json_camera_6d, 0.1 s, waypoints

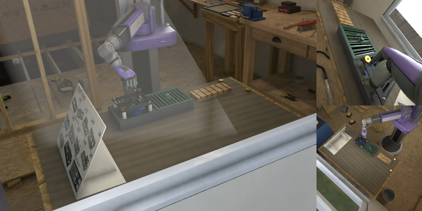R -139 -86 1735, 7 88 47, 87 17 -46, 18, tips 15 21 122, 14 72 123, 6 36 87, -9 31 78, -18 32 70. Base. Camera 870, -7 -88 -48
{"arm": {"position": [-0.139, -0.086, 1.735], "rotation": [0.484, -0.445, 0.753, 0.872, 0.173, -0.458], "gripper": 0.018, "thumb": [0.015, 0.021, 0.122], "index": [0.014, 0.072, 0.123], "middle": [0.006, 0.036, 0.087], "ring": [-0.009, 0.031, 0.078], "little": [-0.018, 0.032, 0.070]}, "base": [0.000, 0.000, 0.000]}

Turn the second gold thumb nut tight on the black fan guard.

{"arm": {"position": [-0.137, -0.093, 1.748], "rotation": [0.385, -0.468, 0.795, 0.920, 0.129, -0.369], "gripper": 0.016, "thumb": [0.015, 0.021, 0.122], "index": [0.015, 0.069, 0.123], "middle": [0.006, 0.035, 0.086], "ring": [-0.009, 0.031, 0.078], "little": [-0.018, 0.032, 0.070]}, "base": [-0.001, 0.000, 0.000]}
